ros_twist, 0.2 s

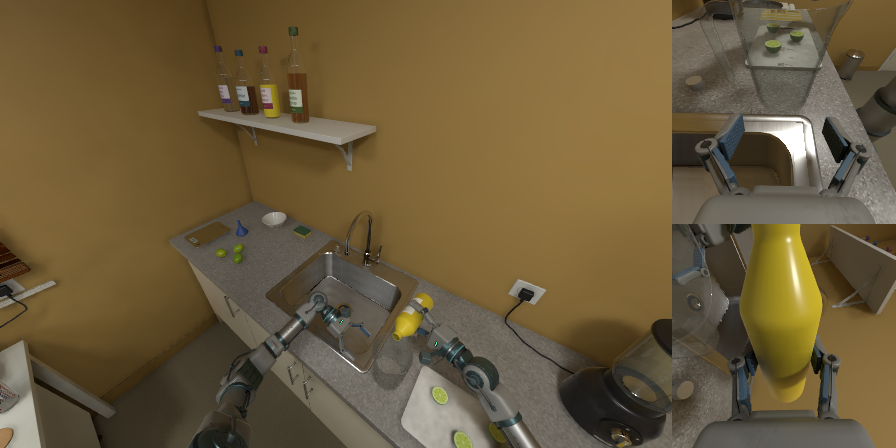R 564 41 1115, 47 88 -4, 15 -3 99, 58. L 462 156 959, -15 -92 -37, -99 16 0, 96. Base. Camera 72 44 1754, 72 40 -57, 48 -88 0

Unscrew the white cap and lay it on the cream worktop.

right_twist: {linear: {x: 0.000, y: 0.000, z: 0.000}, angular: {x: 0.00, y: 0.00, z: 0.00}}
right_gripper: {position: 0.044}
left_twist: {linear: {x: 0.000, y: 0.000, z: 0.000}, angular: {x: 0.00, y: 0.00, z: 0.00}}
left_gripper: {position: 0.096}
cmd_vel: {linear: {x: 0.000, y: 0.000}, angular: {z: 0.00}}
